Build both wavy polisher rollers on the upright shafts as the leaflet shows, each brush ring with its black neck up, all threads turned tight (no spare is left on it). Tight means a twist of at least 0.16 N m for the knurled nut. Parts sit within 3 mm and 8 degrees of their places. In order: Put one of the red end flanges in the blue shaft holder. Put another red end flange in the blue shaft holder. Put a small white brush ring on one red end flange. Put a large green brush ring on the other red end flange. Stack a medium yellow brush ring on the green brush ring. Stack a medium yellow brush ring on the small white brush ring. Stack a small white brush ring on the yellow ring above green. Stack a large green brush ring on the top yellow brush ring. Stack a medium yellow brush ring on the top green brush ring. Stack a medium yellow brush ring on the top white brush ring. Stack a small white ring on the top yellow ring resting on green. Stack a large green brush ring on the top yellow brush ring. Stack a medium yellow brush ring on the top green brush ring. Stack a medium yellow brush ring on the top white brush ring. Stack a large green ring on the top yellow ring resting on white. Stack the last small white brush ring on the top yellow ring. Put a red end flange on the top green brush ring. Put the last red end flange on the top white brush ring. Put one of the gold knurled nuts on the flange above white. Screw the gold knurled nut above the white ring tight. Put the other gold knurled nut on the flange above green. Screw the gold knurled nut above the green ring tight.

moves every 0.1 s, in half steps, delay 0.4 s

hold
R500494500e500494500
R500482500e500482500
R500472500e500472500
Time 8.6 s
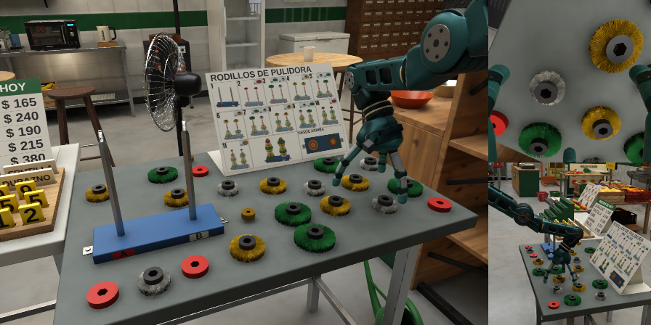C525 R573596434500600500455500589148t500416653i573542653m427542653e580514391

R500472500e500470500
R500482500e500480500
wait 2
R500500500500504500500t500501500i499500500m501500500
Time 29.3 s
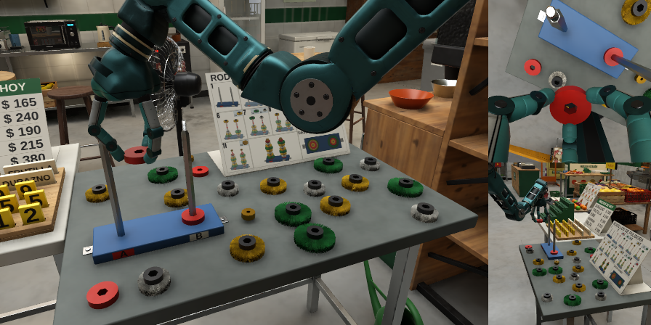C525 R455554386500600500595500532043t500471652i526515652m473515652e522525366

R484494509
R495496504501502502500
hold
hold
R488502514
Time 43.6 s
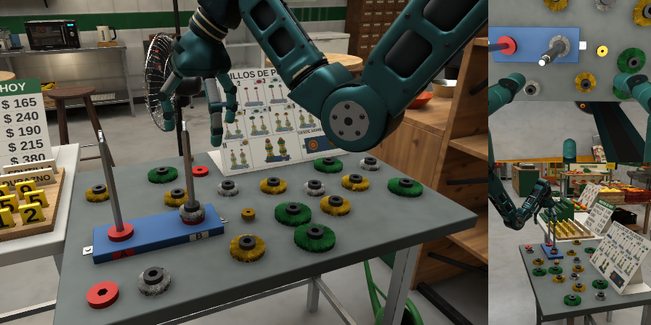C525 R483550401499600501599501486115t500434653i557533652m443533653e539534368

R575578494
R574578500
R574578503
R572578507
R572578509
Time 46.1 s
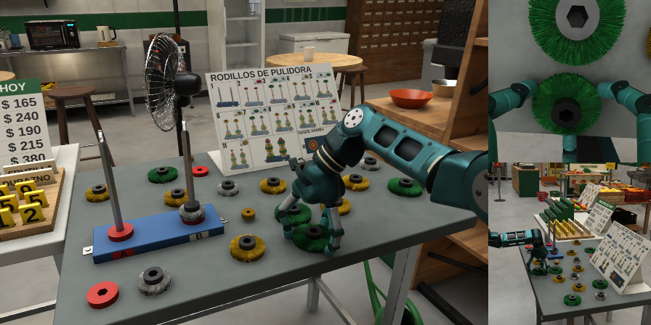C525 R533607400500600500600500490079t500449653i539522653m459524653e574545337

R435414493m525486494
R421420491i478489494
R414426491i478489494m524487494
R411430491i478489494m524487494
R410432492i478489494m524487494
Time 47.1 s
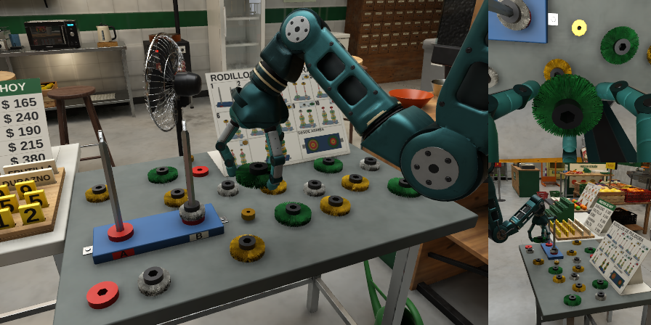C525 R502568397500600500600500490076t500452652i537521652m458524652e562544353

R404442494i478490494m525487494
R402448498i478490494m525487494
R398454503i477490494m525487494
R394464508501498502500i477491494m525488494
R392474515i477491494m525488494
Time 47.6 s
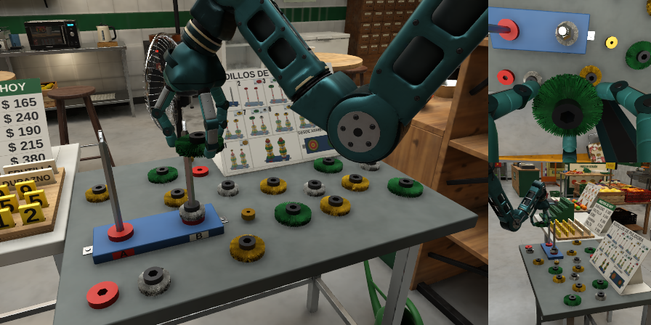C525 R479553395500600500600500490076t500452652i537521652m458524652e540536364

R397488521i477491494m525488494
R405500523i477491494m525488494
R427506519i477491494m525488494
R452508513i477492494m525488494
R479506508i477492494m525488494
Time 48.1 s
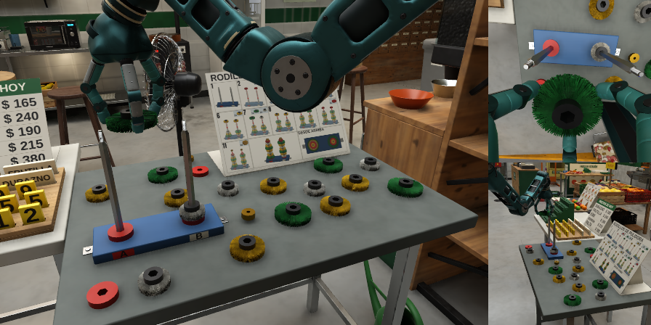C525 R449542396501600500600499491076t500452652i537521652m458524652e518520369

Ri477492494m525488494
R501500502i477492494m525488494
R501500502i476492494m525488494
Ri476492494m525488494
R501504502500496500500i476493494m525488494
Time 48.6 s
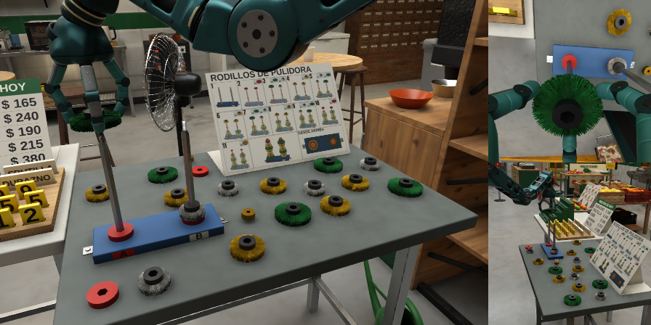C525 R434543400500600500600500491076t500452652i537521652m458524652e508508372

R502508503500492500500i476493493m525488494
R502514503500492500500i476493493m525488494
R502522503500492500500i476493494m525488494
R501530502i476493494m525489494
R500536500i476493494m525489494
R499542498i476493494m525489494
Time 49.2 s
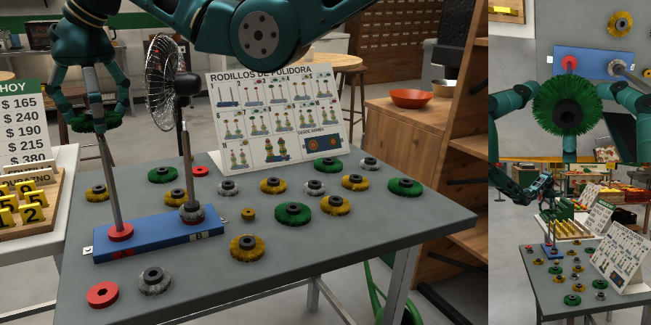C525 R435544400500600500600500494076t500452652i537521652m458524652e508508372

R500546500i476493494m526489494
R502560499i476493494m526489494
R500572500i476494493m526489494
R500566500i476494493m525489494
R500548500i476494493m525489494
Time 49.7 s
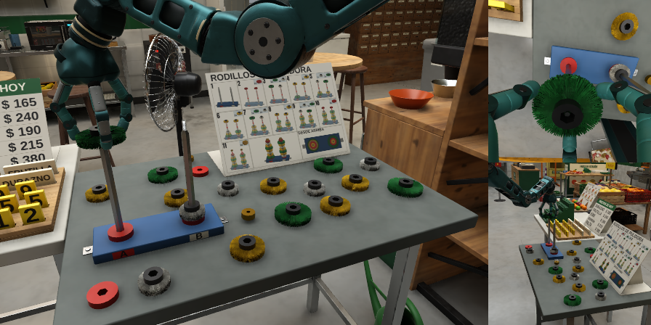C525 R435552401500600500600500497076t500452652i537521652m458524652e510510372

R500526500i476494494m525489494
Ri476494494m526489494
Ri476494494m526489494
Ri476494494m526489494
Rt500510498i483494496m519492496
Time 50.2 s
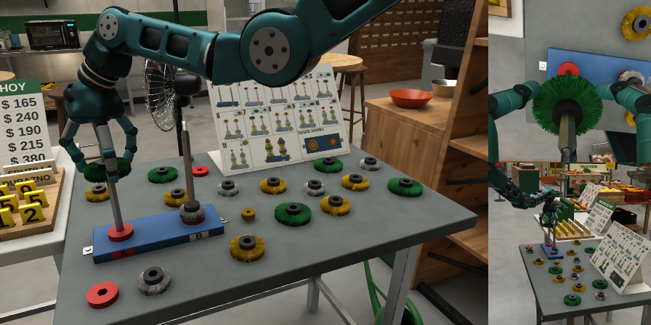C525 R435568400500600500600500497076t500452652i537521652m458524652e512513371

Rt500503499i494498499m507497499
R500498500t500499500i501500500m499500500
Rt500499500
Rt500498500i501501500m499501500
Rt500498500i502501500m498501500
R500496500t500494500i506504500m495503500
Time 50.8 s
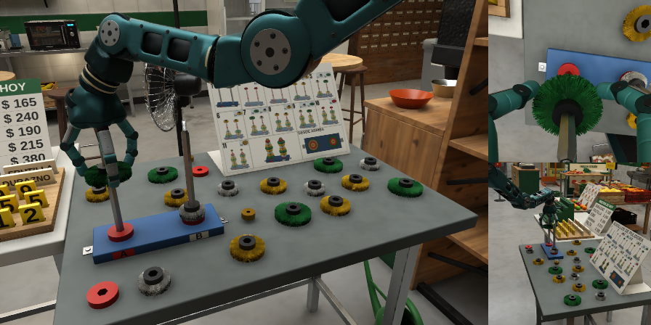C525 R435569400500600500600500497077t500451652i538522652m458525652e512513371

R500480500t500490500i513507500m491505500
R500460500t500492500i511506500m494504500
R500432500t500496500
R504412499
R520406493
R540414483499502498500
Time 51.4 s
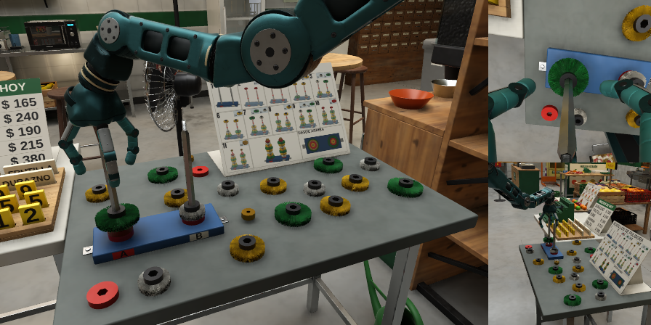C525 R435568400500600500600500497091t500445652i544526652m452528652e512513371

R565438474
R587464470499504498500
R600496471
R601518473
R598540478500502497500
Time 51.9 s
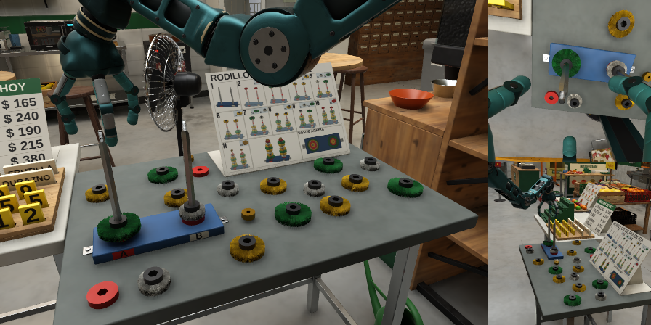C525 R439546399499600500600501497102t500441652i551530652m449530652e512513371

R591554482500504497500
R587564486
R582570490499502498500
R575576494499504498500
R570582498
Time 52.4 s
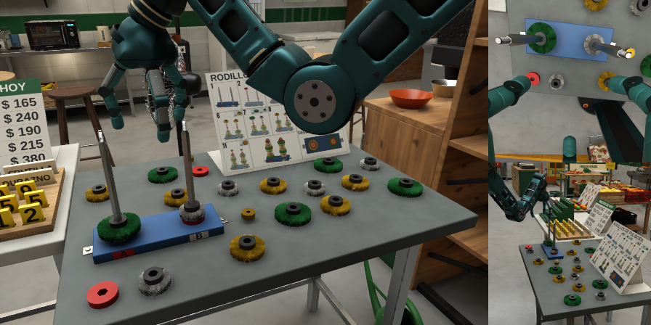C525 R464545392499600501600501494102t500441652i551530652m449530652e527529366

R563588501499502498500
R557590503499502498500
R549594506500502500500
R542598509
R530596510
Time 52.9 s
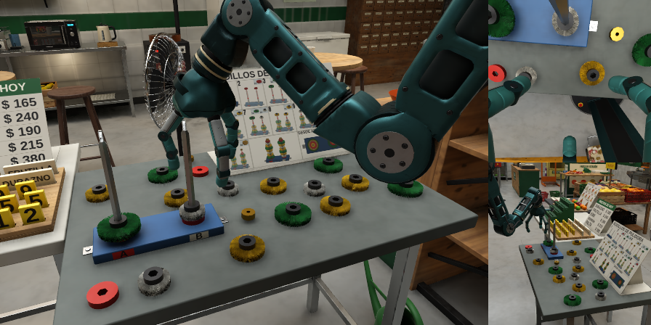C525 R483562389500600500600500491102t500441652i551530652m449530652e550541356

R522588509
R513568508
R506546505
R503524500
hold
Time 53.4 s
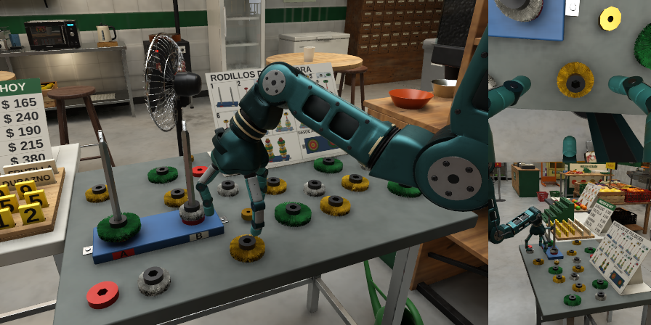C525 R497590391500600500600500490102t500441652i551530652m449530652e564545348

hold
hold
R498516501t500504500i497498500m503498500
R498532501t500510500i492495500m507496500
R498534501t500513500i489494500m511494500
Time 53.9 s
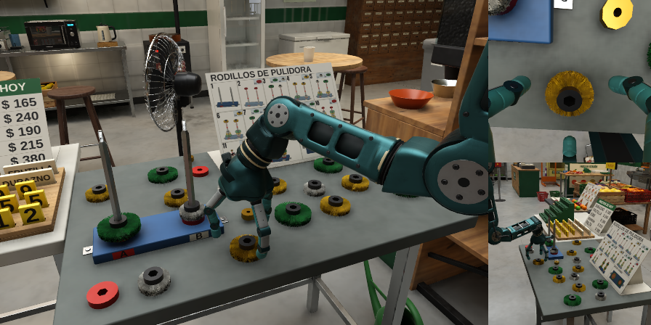C525 R499601392500600500600500490102t500441652i551530652m449530652e566545347

R500526500t500510500i489494500m511494500
R500514500t500511500i490494500m510494500
Rt500511500i490494500m510494500
R500500500t500511500i490494500m510494500
R500496500t500504500i493496500m504498500
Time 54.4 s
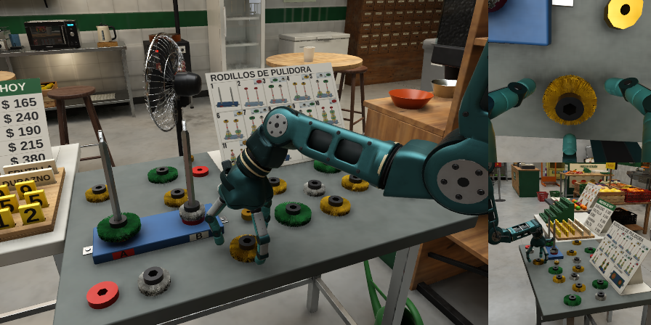C525 R499606392500600500600500490087t500449652i545526652m454526652e566545347

R500480500t500505498i492496498m508495498
R500458500t500512496i485491495m516491495
R497430500500502500500t500517495i479488492m522487492
R492406499500506500500
R480394500499506498500
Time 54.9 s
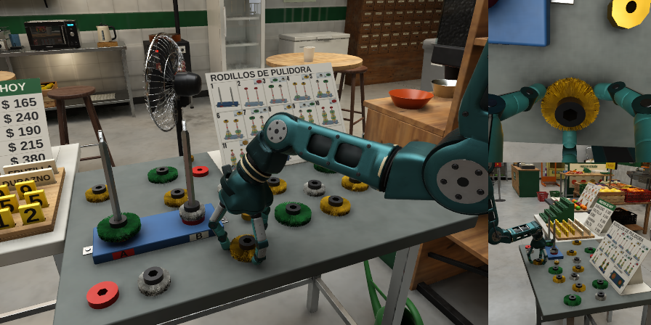C525 R499607392500600500600500490065t500460653i535520653m464521653e566545347

R467394499499504498500
R454398502499504498500
R444402501
R435408503
R428414503500500500500
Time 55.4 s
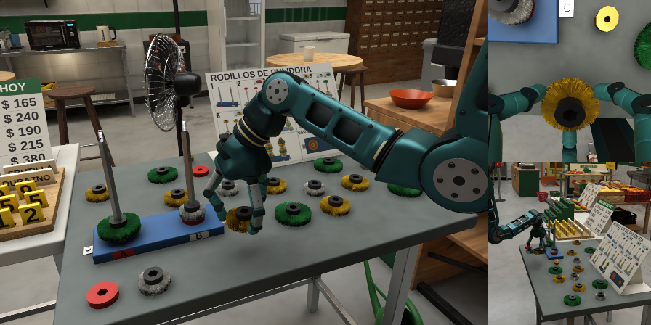C525 R497588392500600500599500487063t500461652i534520652m465520652e564545348

R421422504
R415426506
R410432509500498500500
R406438510
R401448513500496500500
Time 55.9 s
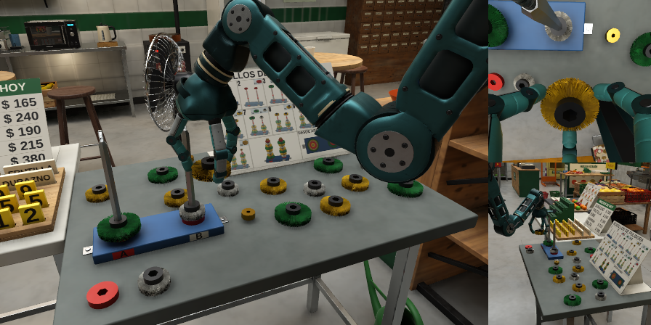C525 R482562393500600500599500485063t500461652i534520652m465520652e546539359

R399460517
R401478521500496503500
R407494522500494503500
R426504517
R451506514502498503500
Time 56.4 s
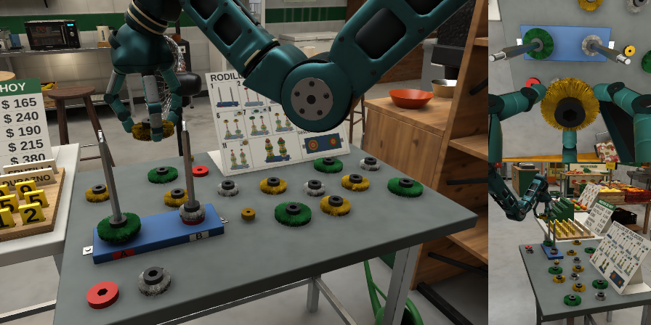C525 R460546395501600500599499487063t500461652i534520652m465520652e522524368

R478506507
hold
hold
R501500502
hold
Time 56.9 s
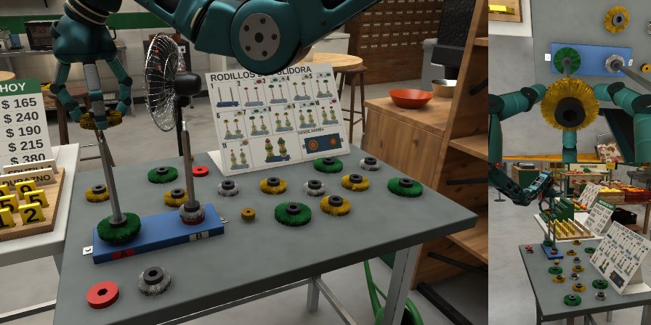C525 R435543400501600499600499490063t500461652i534520652m465520652e508508372

R498502501
R500514500500498500500
R500526500500496500500
R500534500
R501538502
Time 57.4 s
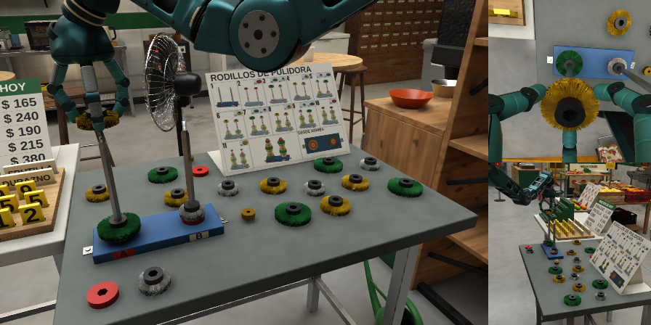C525 R434543400500600500600500491063t500461652i534520652m465520652e508508372

R501542502
R500546500
R500560500
R500574500
R500568500
